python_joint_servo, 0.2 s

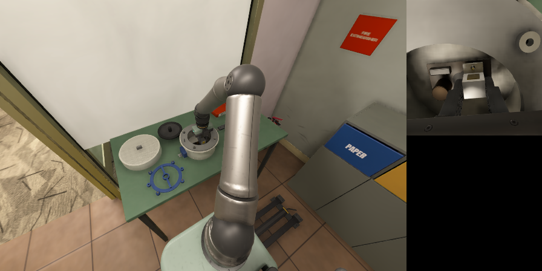R joints 40 40 25 106 -25 40 -1, 514 -185 52, 0 0 -100, 0 -100 0, 29. Torso joints 512. Base. Camera 2 110 723, 59 -34 -73, -50 -86 0
arm.servo_j([0.702, 0.700, 0.432, 1.843, -0.440, 0.691, -0.011])
arm.gripper.move(0.029)
torso.move(0.512)
base.move(0.000, 0.000, 0.000)

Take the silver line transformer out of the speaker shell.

arm.servo_j([0.715, 0.667, 0.449, 1.838, -0.418, 0.727, -0.028])
arm.gripper.move(0.000)
